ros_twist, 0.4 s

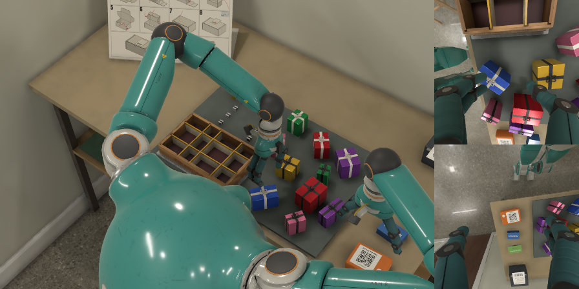R 301 -251 279, 0 0 -100, 0 100 0, 126, tips 0 -75 146, 12 74 147, -12 74 147. L 371 116 102, -10 -5 -99, 99 -2 -10, 67, tips 0 43 146, 12 -41 147, -12 -41 147. Base. Camera -485 -653 1620, 42 48 -77, 70 -72 -6

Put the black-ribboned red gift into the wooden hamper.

right_twist: {linear: {x: 0.000, y: 0.000, z: 0.000}, angular: {x: 0.00, y: 0.00, z: 0.00}}
right_gripper: {position: 0.126}
right_thumb: {thumb_x: 0.000, thumb_y: 0.000, thumb_z: 0.000}
right_index: {index_x: 0.000, index_y: 0.000, index_z: 0.000}
right_middle: {middle_x: 0.000, middle_y: 0.000, middle_z: 0.000}
left_twist: {linear: {x: 0.039, y: -0.088, z: 0.000}, angular: {x: -0.03, y: -0.09, z: -1.48}}
left_gripper: {position: 0.067}
left_thumb: {thumb_x: 0.000, thumb_y: 0.000, thumb_z: 0.000}
left_index: {index_x: 0.000, index_y: 0.000, index_z: 0.000}
left_middle: {middle_x: 0.000, middle_y: 0.000, middle_z: 0.000}
cmd_vel: {linear: {x: 0.000, y: 0.000}, angular: {z: 0.000}}
